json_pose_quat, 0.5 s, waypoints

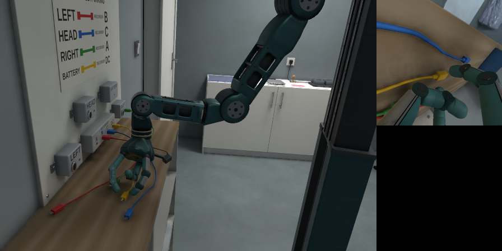R 450 306 16, -6 73 -68, -6 68 73, 40, tips 0 30 107, 24 14 152, -24 14 152. Base. Camera 128 901 455, 25 -91 -35, -96 -28 6
{"arm": {"position": [0.450, 0.306, 0.016], "rotation": [0.018, 0.039, -0.917, -0.398], "gripper": 0.040, "thumb": [0.000, 0.030, 0.107], "index": [0.024, 0.014, 0.152], "middle": [-0.024, 0.014, 0.152]}, "base": [0.000, 0.000, 0.000]}

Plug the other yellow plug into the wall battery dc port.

{"arm": {"position": [0.450, 0.306, 0.007], "rotation": [0.017, 0.038, -0.917, -0.397], "gripper": 0.033, "index": [0.016, 0.010, 0.154], "middle": [-0.016, 0.010, 0.154]}}
